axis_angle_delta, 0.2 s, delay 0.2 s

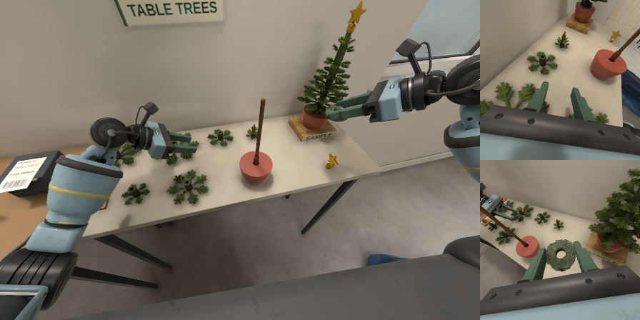R 543 -315 1023, 58 55 -60, 69 -73 1, 52. L 611 97 887, 30 -76 -57, -93 -36 -1, 44. Base. Head -8 50. Camera 202 -11 1272, 64 -9 -77, -14 -99 0

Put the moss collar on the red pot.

right position: -0.8 8.2 6.1; rotation: 0.05 0.00 1.00 6.3; gripper: 4.9
left position: 5.5 7.0 -1.9; rotation: -0.86 0.20 0.47 0.9
base: 0.0 0.0 0.0
